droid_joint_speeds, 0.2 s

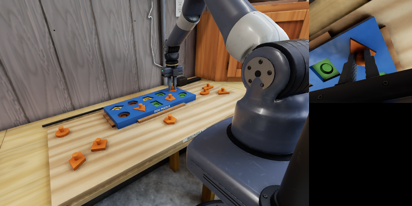R joints 14 57 67 0 56 -5, 596 -137 63, 0 0 -100, -17 -98 0, 17. Torso joints 474. Base. Camera -75 392 372, 78 -47 -42, -54 -84 -6

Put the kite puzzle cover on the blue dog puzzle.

[0.00, 0.01, -0.01, 0.00, 0.01, 0.00, 0.75, 0.000, 0.000, 0.000, 0.00]
